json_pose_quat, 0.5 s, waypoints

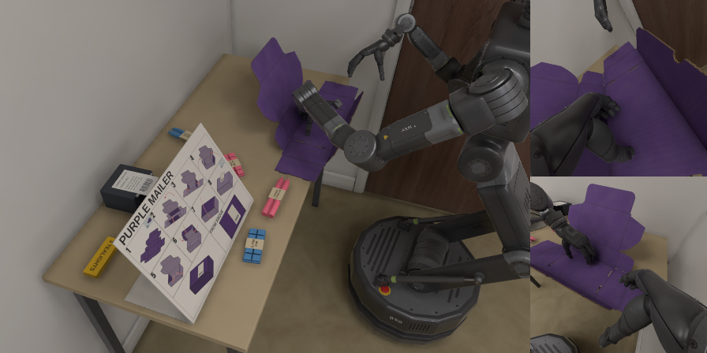R 416 -222 895, -15 45 -88, 97 23 -4, 96, tips 15 -12 123, 21 106 124, 4 106 125, -13 107 122, -28 105 102. L 524 30 797, 1 0 -100, -27 96 0, 70, tips 16 -5 124, 21 -92 125, 4 -87 124, -12 -91 121, -28 -93 108. Base. Camera 92 1179 1769, 33 -62 -71, -88 -48 1
{"right": {"position": [0.416, -0.222, 0.895], "rotation": [0.203, -0.604, -0.759, -0.132], "gripper": 0.096, "thumb": [0.015, -0.012, 0.123], "index": [0.021, 0.106, 0.124], "middle": [0.004, 0.106, 0.125], "ring": [-0.013, 0.107, 0.122], "little": [-0.028, 0.105, 0.102]}, "left": {"position": [0.524, 0.030, 0.797], "rotation": [0.006, -0.137, 0.991, 0.001], "gripper": 0.070, "thumb": [0.016, -0.005, 0.124], "index": [0.021, -0.092, 0.125], "middle": [0.004, -0.087, 0.124], "ring": [-0.012, -0.091, 0.121], "little": [-0.028, -0.093, 0.108]}, "base": [0.000, 0.000, 0.000]}

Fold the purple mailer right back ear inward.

{"right": {"position": [0.480, -0.230, 0.880], "rotation": [0.222, -0.596, -0.758, -0.146], "gripper": 0.085, "thumb": [0.015, -0.003, 0.124], "index": [0.021, 0.095, 0.125], "middle": [0.004, 0.096, 0.125], "ring": [-0.013, 0.096, 0.122], "little": [-0.028, 0.097, 0.106]}, "left": {"position": [0.519, 0.035, 0.778], "rotation": [0.001, -0.137, 0.991, 0.009], "gripper": 0.071, "thumb": [0.015, -0.004, 0.124], "index": [0.021, -0.090, 0.126], "middle": [0.004, -0.090, 0.125], "ring": [-0.012, -0.092, 0.121]}}
